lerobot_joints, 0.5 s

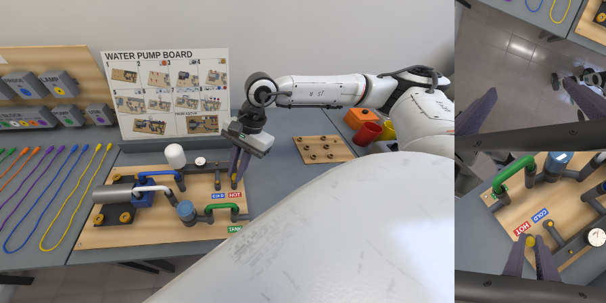R joints 74 68 -79 125 -85 80 -50, 346 -215 88, -7 26 -96, 97 26 0, 18. L joints 141 85 -112 112 -75 114 -150, 330 430 270, 0 0 -100, 0 -100 0, 128. Torso joints 394. Base. Head -34 49. Camera 135 -44 510, 54 -37 -76, -56 -83 0
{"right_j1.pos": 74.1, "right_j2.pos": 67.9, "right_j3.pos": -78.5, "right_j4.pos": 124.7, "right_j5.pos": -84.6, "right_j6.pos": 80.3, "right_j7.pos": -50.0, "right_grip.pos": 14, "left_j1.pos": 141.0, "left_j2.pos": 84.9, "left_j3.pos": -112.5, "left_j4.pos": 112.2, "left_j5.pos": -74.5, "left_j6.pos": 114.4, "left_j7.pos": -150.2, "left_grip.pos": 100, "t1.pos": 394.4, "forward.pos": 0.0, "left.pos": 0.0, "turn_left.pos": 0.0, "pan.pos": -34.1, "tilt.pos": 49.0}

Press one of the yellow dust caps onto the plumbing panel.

{"right_j1.pos": 72.3, "right_j2.pos": 67.7, "right_j3.pos": -79.4, "right_j4.pos": 124.4, "right_j5.pos": -86.5, "right_j6.pos": 78.6, "right_j7.pos": -50.3, "right_grip.pos": 0, "left_j1.pos": 141.0, "left_j2.pos": 84.9, "left_j3.pos": -112.5, "left_j4.pos": 112.2, "left_j5.pos": -74.5, "left_j6.pos": 114.4, "left_j7.pos": -150.2, "left_grip.pos": 100, "t1.pos": 394.4, "forward.pos": 0.0, "left.pos": 0.0, "turn_left.pos": 0.0, "pan.pos": -34.0, "tilt.pos": 49.0}
